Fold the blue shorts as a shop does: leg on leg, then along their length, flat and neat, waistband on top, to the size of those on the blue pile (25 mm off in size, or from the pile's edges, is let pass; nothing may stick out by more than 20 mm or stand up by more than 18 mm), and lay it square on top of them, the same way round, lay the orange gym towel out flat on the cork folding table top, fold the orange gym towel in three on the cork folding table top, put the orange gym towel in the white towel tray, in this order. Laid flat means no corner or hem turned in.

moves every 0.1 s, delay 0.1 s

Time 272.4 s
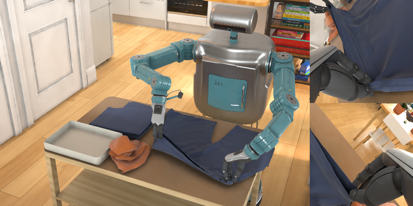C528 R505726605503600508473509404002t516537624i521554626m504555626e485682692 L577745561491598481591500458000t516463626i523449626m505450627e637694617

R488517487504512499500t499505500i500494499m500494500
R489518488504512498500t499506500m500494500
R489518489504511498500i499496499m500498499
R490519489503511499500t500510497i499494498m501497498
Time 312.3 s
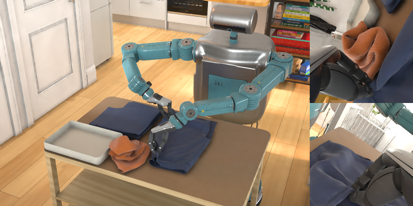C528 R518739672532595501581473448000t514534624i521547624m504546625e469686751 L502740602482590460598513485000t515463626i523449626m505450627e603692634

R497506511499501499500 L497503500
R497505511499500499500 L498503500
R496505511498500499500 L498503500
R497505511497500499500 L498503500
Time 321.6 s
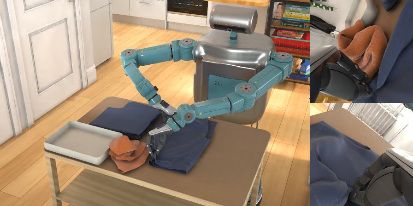C528 R521743659513599504586491449000t514534624i521547625m504547625e469689733 L500743602482590460598513485000t515463626i523449626m505450627e599693637

Rt501491500i500520502m500519501
Rt500488500i500520500m500515500
Rt500491501m500511500
Rt500497500
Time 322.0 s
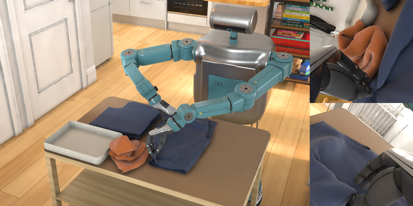C528 R521743659513599504586491449025t515526624i521566625m504564625e469689733 L500743602482590460598513485000t515463626i523449626m505450627e599693637

hold
hold
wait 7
R500497500t500493500i500506500m500507500
R500493500500500501500
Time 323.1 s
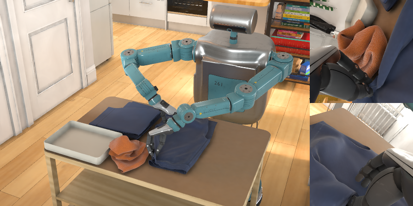C528 R521743659513599504586491449033t515523624i521571625m504571625e469689733 L500743602482590460598513485000t515463626i523449626m505450627e599693637

R500488500499500502500
R500484500498500503500
R500480501498498504500
R501478505498495505500
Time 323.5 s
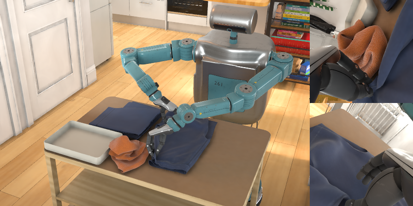C528 R520736659509600502587493450043t515518624i521576625m504576625e469686734 L500743602482590460598513485000t515463626i523449626m505450627e599693637

R501480511498492505500
R501485517499491505500
R501490519499492504500
R500494517500493503500
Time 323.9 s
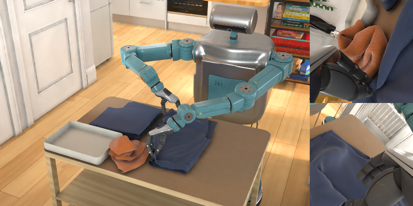C528 R521729665502600500592498461043t515518624i521576625m504576625e468683737 L500743602482590460598513485000t515463626i523449626m505450627e599693637

R500496513500495502500
R500498509500497501500
hold
hold
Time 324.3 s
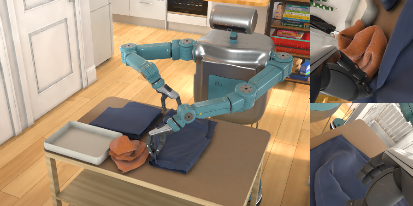C528 R521728669500600500594500465043t515518624i521576625m504576625e468683739 L500743602482590460598513485000t515463626i523449626m505450627e599693637

R500500500
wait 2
R499500501500498500500
R498500501500495500500
R497501502500493500500
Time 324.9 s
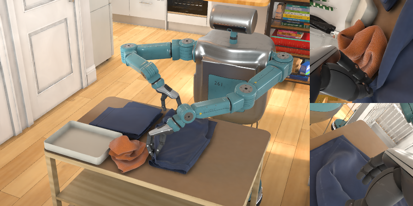C528 R520728670500600500595500468043t515518624i521576625m504576625e468683739 L500743602482590460598513485000t515463626i523449626m505450627e599693637

R497502503500490500500e500498496
R496503504500487500500
R495503505500486500500
R495505505500485500500
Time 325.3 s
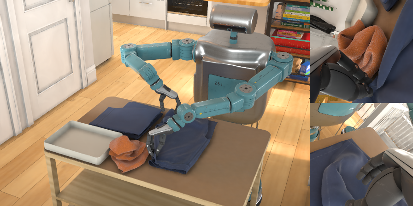C528 R518729671500600500599500486043t515518624i521576625m504576625e468683737 L500743602482590460598513485000t515463626i523449626m505450627e599693637

R495507504500484500500
R496508503501484500500
R497508503500485500500
R497509503500485500500
